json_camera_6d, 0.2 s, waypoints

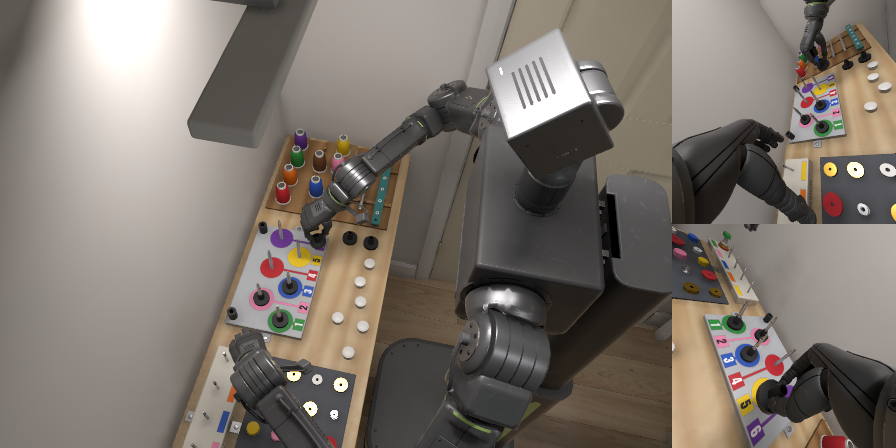R -46 31 1277, 0 56 83, -96 23 -15, 5, tips 13 26 104, 13 49 105, 5 37 55, -8 33 49, -18 33 44. L -146 263 1032, 0 56 83, 39 77 -52, 81, tips 13 10 103, 18 -89 104, 3 -89 105, -11 -90 102, -24 -88 86. Base. Camera 1201, 0 -56 -83
{"right": {"position": [-0.046, 0.031, 1.277], "rotation": [0.277, 0.799, -0.534, -0.961, 0.232, -0.151], "gripper": 0.005, "thumb": [0.013, 0.026, 0.104], "index": [0.013, 0.049, 0.105], "middle": [0.005, 0.037, 0.055], "ring": [-0.008, 0.033, 0.049], "little": [-0.018, 0.033, 0.044]}, "left": {"position": [-0.146, 0.263, 1.032], "rotation": [0.922, -0.321, 0.215, 0.386, 0.765, -0.515], "gripper": 0.081, "thumb": [0.013, 0.010, 0.103], "index": [0.018, -0.089, 0.104], "middle": [0.003, -0.089, 0.105], "ring": [-0.011, -0.090, 0.102], "little": [-0.024, -0.088, 0.086]}, "base": [0.000, 0.000, 0.000]}

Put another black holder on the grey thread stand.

{"right": {"position": [-0.111, 0.036, 1.260], "rotation": [0.314, 0.789, -0.528, -0.949, 0.264, -0.170], "gripper": 0.000, "thumb": [0.014, 0.037, 0.101], "index": [0.015, 0.037, 0.101], "middle": [0.005, 0.037, 0.054], "ring": [-0.008, 0.033, 0.049], "little": [-0.018, 0.034, 0.043]}, "left": {"position": [-0.146, 0.263, 1.032], "rotation": [0.922, -0.321, 0.215, 0.386, 0.766, -0.514], "gripper": 0.081, "thumb": [0.013, 0.010, 0.103], "index": [0.018, -0.089, 0.104], "middle": [0.003, -0.089, 0.105], "ring": [-0.011, -0.090, 0.102], "little": [-0.024, -0.088, 0.086]}, "base": [0.000, 0.000, 0.000]}
